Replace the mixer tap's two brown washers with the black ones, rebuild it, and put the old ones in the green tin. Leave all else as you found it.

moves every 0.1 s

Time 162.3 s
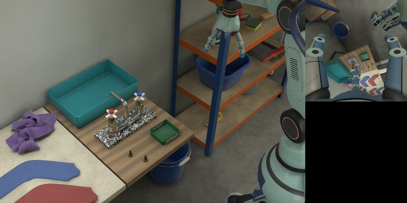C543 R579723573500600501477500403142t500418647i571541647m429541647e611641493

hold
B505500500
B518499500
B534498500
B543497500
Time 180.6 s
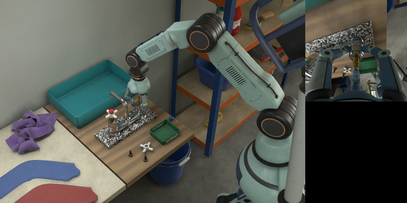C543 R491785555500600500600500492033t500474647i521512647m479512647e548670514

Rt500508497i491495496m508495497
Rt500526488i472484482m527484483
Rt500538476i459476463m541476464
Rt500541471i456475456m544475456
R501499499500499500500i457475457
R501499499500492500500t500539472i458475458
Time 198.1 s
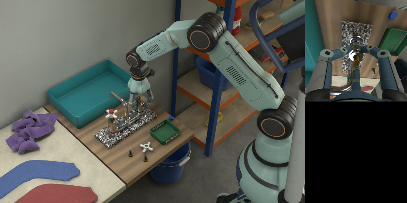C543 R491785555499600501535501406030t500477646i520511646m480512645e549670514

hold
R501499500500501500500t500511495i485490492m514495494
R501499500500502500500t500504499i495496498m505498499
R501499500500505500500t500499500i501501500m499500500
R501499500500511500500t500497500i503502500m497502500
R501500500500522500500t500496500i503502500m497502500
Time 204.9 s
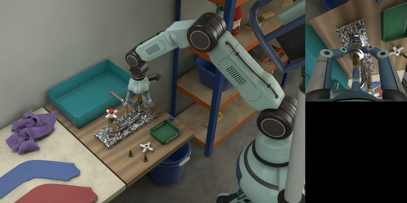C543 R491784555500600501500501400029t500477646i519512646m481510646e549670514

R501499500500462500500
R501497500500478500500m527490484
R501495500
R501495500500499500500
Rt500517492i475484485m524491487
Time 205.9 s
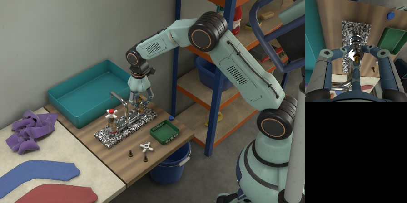C543 R491782555499600501535501406029t500477646i521511647m483511646e550668513

R501473500t500508497i483490492m513497495
R501463500i484491492m512497495
R500461500t500509496i483490491m514496494
R500468498500501500500t500511496i481489490m515495493
R501481489500505500500t501512495i479488489m517494492
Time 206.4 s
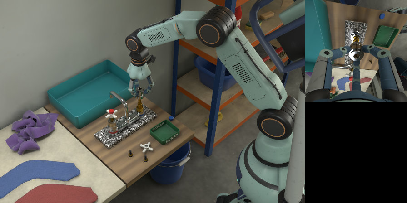C543 R491764554499600501535501406030t500476646i521511647m483512646e555661510

R502495477499510499500i480489489m516494492
R503510466500515499500t501511496m516494493
R503523459500518500500
R503533459500518500500
R503539464500516500500
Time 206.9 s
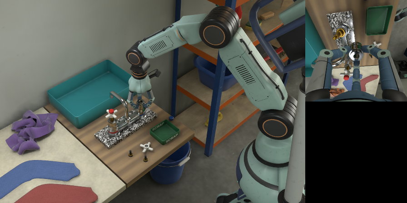C543 R492772537500600501508501400030t500476646i521511647m482511646e555658502

R503544471500513500500
R502546479499510500500
R502546486499506500500
R501542493500503500500
R501530497t501511496i480490490m515494493
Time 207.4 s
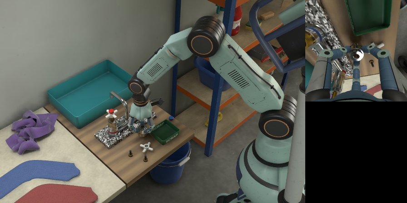C543 R493796526500600501492501400030t500476646i521511647m482511646e546667502

R500517499
R500507500
hold
hold
Rt500505498i490494496m508497497
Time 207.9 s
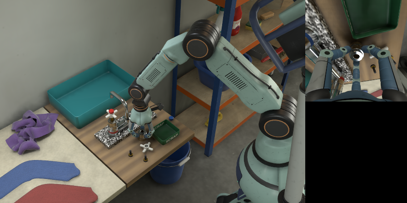C543 R493801526500600501492501400030t500476646i520512647m482511646e543670503

Rt500499500i500499500m501500500
R500498500t500498500i502501500m498501500
R500496500t500496500i503502500m497502500
R500490500t500495500i504503500m494504500
R500481501i503502499m495503500
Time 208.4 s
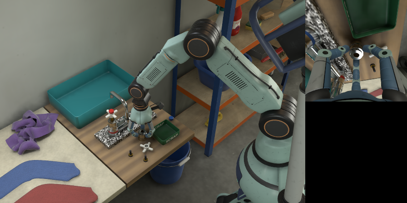C543 R493799526500600501492501400038t500472646i524514647m478513647e544669503

R500466503500498500500t500499500
R500455507500495500500
R499451516500489500500
R498454525500482500500
R496461535499476500500
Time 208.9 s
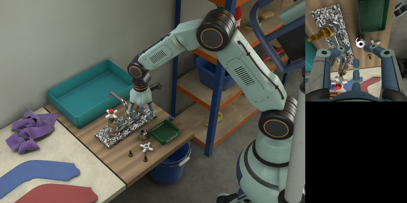C543 R493776533499600501508501400043t500470646i526515646m475515647e554659501

R495467542499471500500
R496478545500469500500
R496490541501471500500
R497504528501479500500
R498515514500489500500
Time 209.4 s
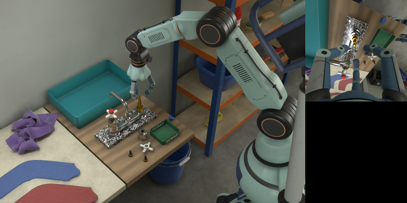C543 R491766552499600500553500415043t500470646i526515646m475515647e555662510

R499524505500496500500
R500528501
R500525500
R500517500
R500508500
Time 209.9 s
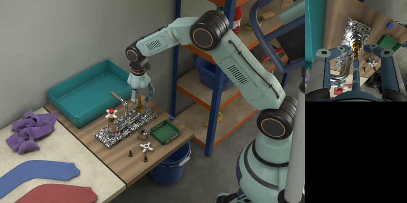C543 R491779555500600500558500418043t500470646i526515646m475515647e550668513

hold
hold
hold
Rt500505500i496498500m504497500
hold
Rt500505500i496498500m504497500
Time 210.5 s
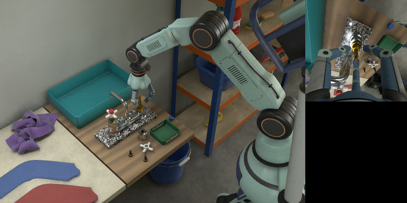C543 R491780555499600500558500418039t500473646i524514646m476514647e550668513

Rt500505500i496498500m504497500
Rt500505500i496498500m504498500
Rt500505500i496498500m504498500
Rt500505500i496497500m505498500
Rt500505500i496497500m504498500
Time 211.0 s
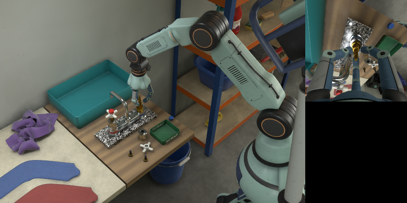C543 R491780555499600500558500418023t500482646i518511646m483510647e550668513

Rt500505500i496497500m504497500
Rt500505500i496498500m504497500
Rt500505500i496498500m505497500
Rt500505500i496498500m505497500
Rt500505500i496498500m505497500
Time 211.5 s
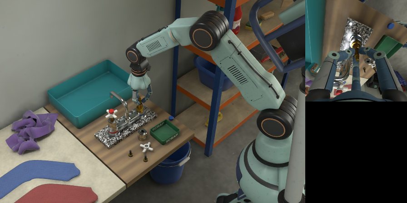C543 R491780555499600500558500418010t500489647i513507647m489506647e550668513

Rt500501500i499500500m502499499
Rt500504497i495497497m506497496
Rt500507496i491495495m510494494
Rt500509495i489493493m512493492
Rm512493493
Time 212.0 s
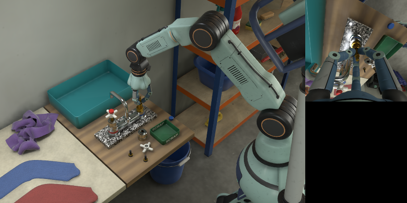C543 R491780555499600500558500418007t500490646i511507646m490506647e550668513

Rt500507496i491495495m510494494
Rt500506497i493497496m508495496
hold
Ri493496496
R500496500
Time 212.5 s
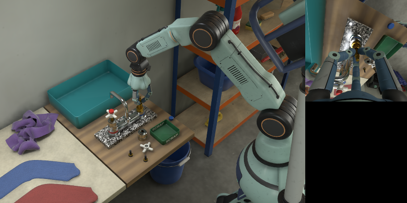C543 R491780555499600500558500418007t500490646i512507646m490506647e550668513

R500490500
R501483500
R501476500
R508479500500503500500i491496496m509494495
R520491500500508500500t500507496i490495495m510494494
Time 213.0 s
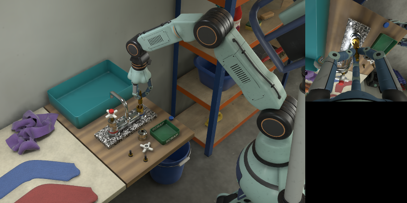C543 R492771555499600500556501417007t500490646i512507646m490506647e554663511

R531505501500512500500t500508496i489494494m511493493
R539518501500515499500
R542528501500516499500
R539536501500515500500
R530539501500511500500
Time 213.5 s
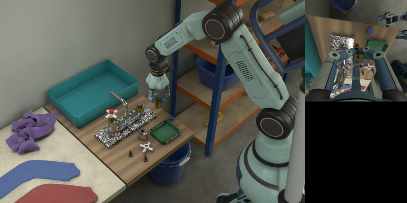C543 R512782555499600500533501406007t500490646i511506646m490505646e560659512

R519540501500507499500
R509533500500504499500
R503522500
R501511500
R500504500
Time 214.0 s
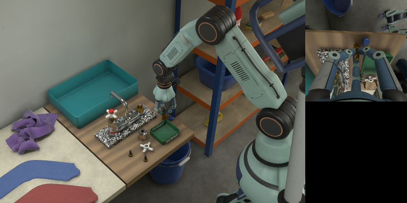C543 R517797555500600500526500403007t500490646i511506646m490505646e556665517

hold
hold
Rt500504498i495497497m506497497
R500499500t500501500i499500500m501500500
R500498500t500498500i502501500m498501500
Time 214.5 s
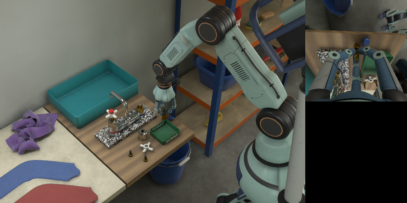C543 R517797555500600500526500403008t500489647i512507646m490506647e556665517

R500497500t500496500i503502500m497502500
R500491500t500491499i506504499m494504499
R500484500t500492500i506503500
R499474500500499501500t500495500i502501500m496502500
R496468500500498500500i500500501
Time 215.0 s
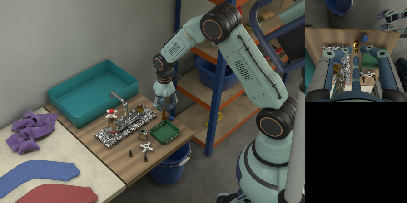C543 R517790555499600500527500404024t500480646i518510646m483510646e559661515

R484468499500494500500
R469472499500489500500
R458479499500484500500
R454488499500482500500
R457498499500484500500
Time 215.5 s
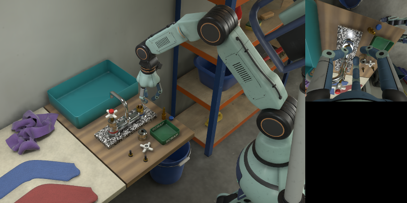C543 R498776555500600500550500413024t500480646i517510647m483510646e556662512

R466506499500487500500
R481515499500493501500
R493521499
R499520500
R500514500500500500500
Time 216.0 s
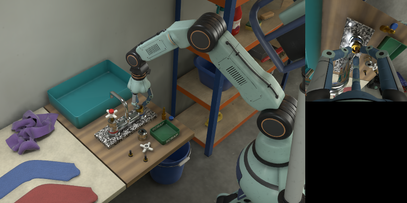C543 R491785555499600500557501418024t500480646i517510647m483510646e549670514

R500507500
hold
hold
hold
Rt500504500i495498500m504498500
hold
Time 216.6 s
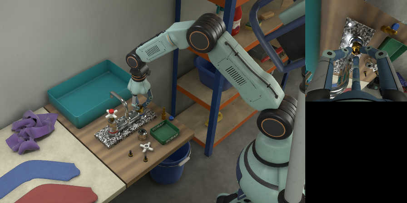C543 R491786555500600500557501418022t500481646i516509647m484509647e548671514

Rt500504500i495497500m504498500
Rt500504500i495497500m504498500
Rt500504500i495497500m504498500
Rt500504500i495497500m504497500
Rt500504500i495497499m504497500
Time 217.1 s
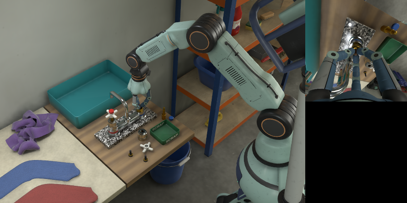C543 R491786555500600500557501418006t500488646i508505647m490506647e548671514

Rt500504500i495497499m504497500
Rt500501499i497498498m503499498
Rt500504497i493495495m507496495
Rt500508496i489493493m511494493
Rt500509496i489494493
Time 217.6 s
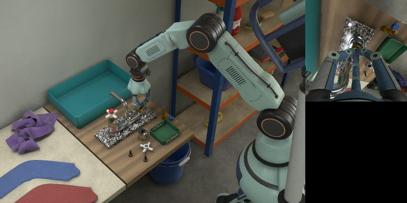C543 R491786555500600500557501418003t500489646i507504646m492505646e548671514

R500496500
R500489500
R502483499
R505481496m510494494
R514485486
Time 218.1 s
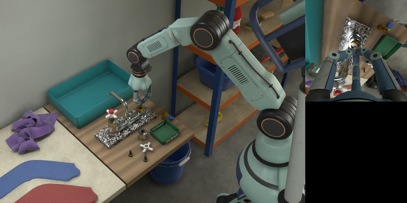C543 R492780554499600500557501418003t500489646i507504646m492505646e551667512

R527493474
R536501466
R539508462
R538514463
R537520465
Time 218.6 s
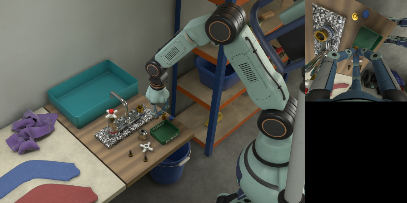C543 R511783534499600501557501418003t500489646i507504646m492505646e560655503

R529523472
R518523483
R509517492
R503508497
hold
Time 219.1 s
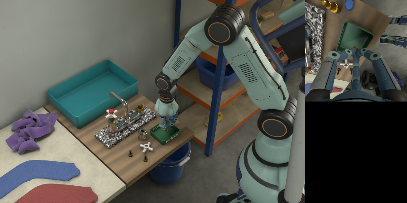C543 R518791528499600500557501418003t500489646i507504646m492505646e560655502

Ri490494494m509493494
hold
hold
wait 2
R499501500
hold
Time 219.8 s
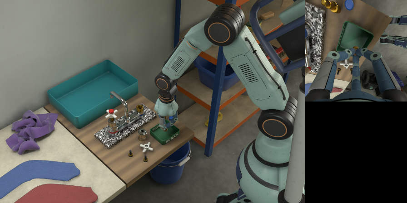C543 R518791528500600500557501418003t500489646i507504646m491505646e559655502

R500500500
hold
R501501500
R501506499
R501512499
R500517499
R500519500
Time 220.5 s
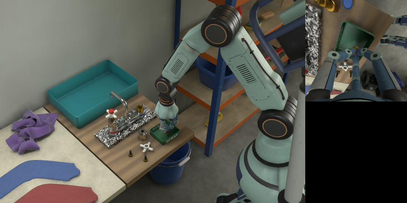C543 R518796527500600500557500418003t500489646i507504646m491505646e557658503

R500516500
R500510500
R500505500
hold
Rt500509495i491494494
hold
Rt500506497i493495496m507495496
Rt500502499i498498499m502498499
R500499500t500499500i501501500m499500500
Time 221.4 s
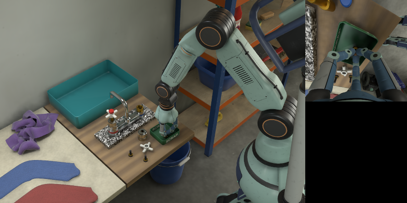C543 R518801527499600500557501418003t500489646i507504647m491505646e554661505

Rt500497500i503502500m497502500
R500497500t500495500i504502500m496502500
R500491500t500491500i509505500m493504500
R498485499t500495500
R492483494
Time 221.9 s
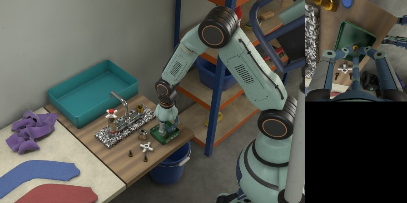C543 R518797527499600500557501418020t500480646i515509647m485509646e556658504

R483483488i502501500m499501500
R471487480
R461491474
R456495470
R454499469
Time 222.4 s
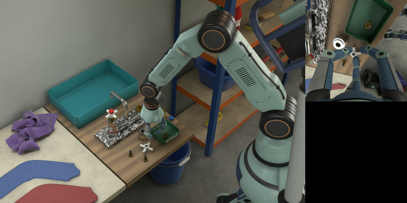C543 R504790518500600501557501418023t500481646i517510647m483510646e552659496

R455503470
R458506471
R468510478
R480511487
R492507494
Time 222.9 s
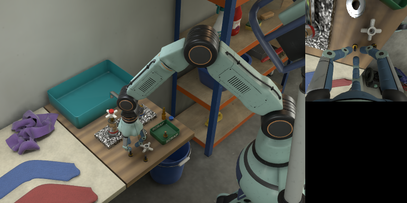C543 R483794504500600500557500418023t500481646i517510647m483510646e542668491

R498502498
hold
hold
R500508500
R499516499
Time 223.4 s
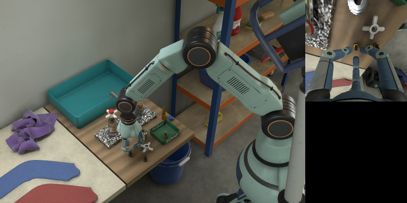C543 R482796503500600500557500418023t500481646i517510647m483510646e541669491

R499517499
R500513499
R500506500
hold
R500500500
hold
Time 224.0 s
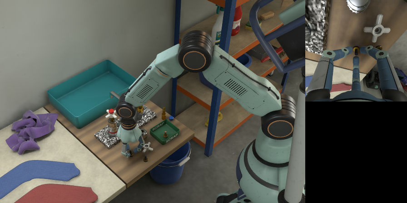C543 R481801502499600500557500418023t500481646i517510647m483510646e538673491

Rt500504500i496498500m504498500
hold
Rt500504500i496497500m504498500
Rt500504500i496497500m504497500
Rt500504500i496497500m504497500
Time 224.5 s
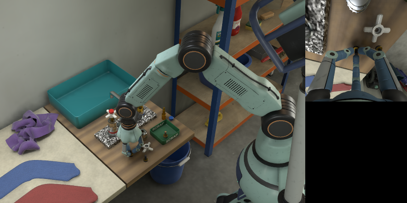C543 R481801502499600500557500418012t500486646i512507647m488507647e538672491

Rt500504500i495498500m504497500
Rt500504500i495498500m505498500
Rt500504500i497499500m505498500
Rt500502499i496498498m504498498
Rt500505497i492495495m507496495
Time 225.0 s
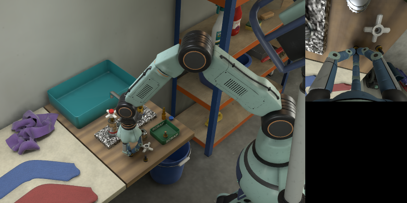C543 R481801502499600500557500418005t500489647i509505647m491505648e538672491

Rt500508495i488493492m511493492
hold
R500499500m511494493
R500492501
R500483503
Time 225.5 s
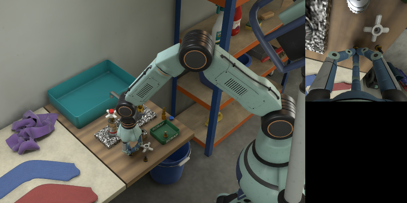C543 R481799502499600500557500418003t500490646i508504647m492504646e539672491

R502473512
R504466523
R505465533
R506468538
R506472541
